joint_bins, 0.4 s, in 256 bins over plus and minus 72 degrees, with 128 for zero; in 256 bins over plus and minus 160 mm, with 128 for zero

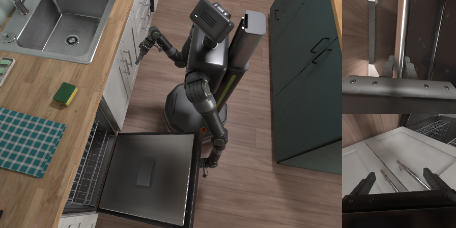R joints 14 -4 129 27 -110 28, 463 -97 622, 42 51 -75, 0 83 56, 110. L joints -36 20 34 16 84 -72, 56 492 336, 97 25 -6, 6 0 100, 22. Torso joints 393. Camera 162 771 1795, 2 -40 -92, -99 -16 5

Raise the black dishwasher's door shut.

128 128 128 128 128 128 255 128 128 128 128 128 128 92 128
